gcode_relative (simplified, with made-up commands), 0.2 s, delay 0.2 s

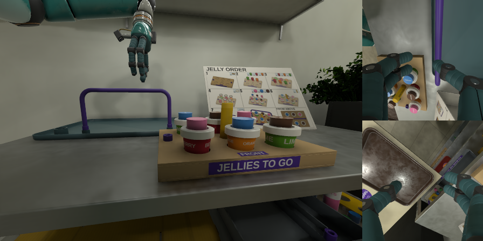R 420 -208 241, 0 0 -100, -1 100 0, 67, tips 0 -43 145, 12 42 146, -12 42 147. L 382 435 197, -19 -14 -97, 70 68 -23, 32, tips 0 25 145, 12 -24 146, -12 -24 147. Base. Head 43 9. Camera 164 63 122, 72 67 -16, 68 -73 0

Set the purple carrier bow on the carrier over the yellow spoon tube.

T1 G91 G1 X0.0 Y0.0 Z0.0 A0.0 B0.0 C0.0 S67.8
T2 G91 G1 X-2.3 Y7.5 Z0.0 A-0.1 B0.6 C1.4 S32.5
